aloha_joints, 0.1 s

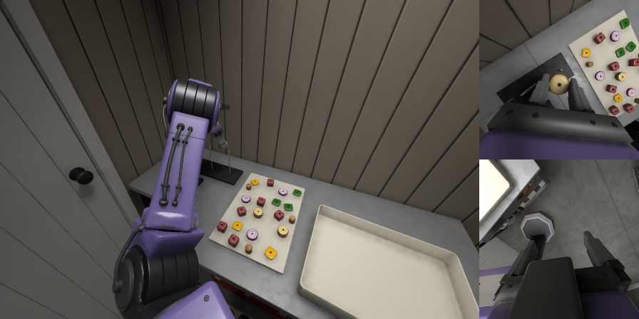R joints 170 75 46 105 43 164 135, 373 -403 357, 0 0 -100, 0 -100 0, 94. L joints 144 28 -58 71 65 -79 113, 437 680 205, 37 -8 -92, -22 -98 0, 38. Torso joints 749. Base. Head 55 36. Camera 100 72 620, 47 66 -59, 82 -58 0
[2.509, 0.486, -1.009, 1.231, 1.138, -1.379, 1.976, 0.41, 2.963, 1.302, 0.796, 1.826, 0.742, 2.855, 2.357, 1.00, 0.749, 0.000, 0.000, 0.000, 0.957, 0.632]

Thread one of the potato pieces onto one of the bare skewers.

[2.472, 0.478, -0.968, 1.192, 1.140, -1.375, 2.023, 0.38, 2.965, 1.303, 0.795, 1.827, 0.741, 2.856, 2.356, 1.00, 0.749, 0.000, 0.000, 0.000, 0.955, 0.631]
